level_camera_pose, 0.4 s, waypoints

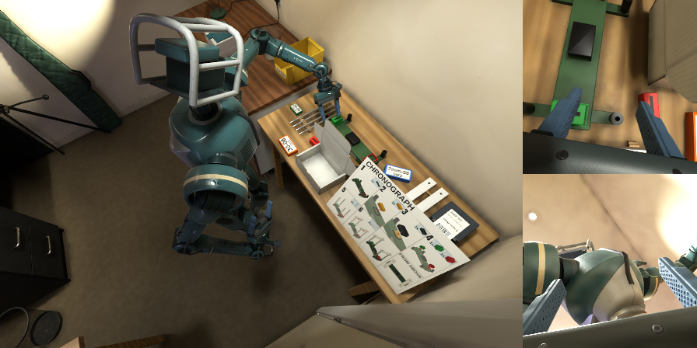R -116 896 323, 23 -82 53, 46 57 69, 110. L 206 941 796, 21 81 -55, -93 -2 -38, 65. Base. Camera 1896, -12 87 47, 99 13 0
R471724331523418553546557569110 L551735449521581445407498462065 B500500500

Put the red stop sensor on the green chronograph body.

L550739445495577437400500507065
